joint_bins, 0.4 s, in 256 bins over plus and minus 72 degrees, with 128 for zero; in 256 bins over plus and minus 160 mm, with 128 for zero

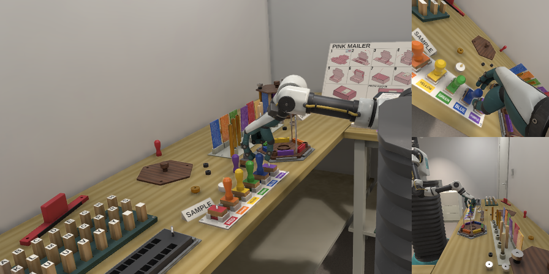R joints 4 23 98 16 -66 12, 470 -370 87, -1 -1 -100, 99 -14 -1, 33, tips 15 23 124, 24 70 126, 6 70 125, -10 40 66, -22 39 59. Torso joints 451. Base. Camera 146 743 546, 38 -87 -32, -92 -37 -10

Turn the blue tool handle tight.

140 144 112 191 116 44 87 128 128 128 128 128 128 128 128 128 128 128 128 128 128 128 128 128 128 128
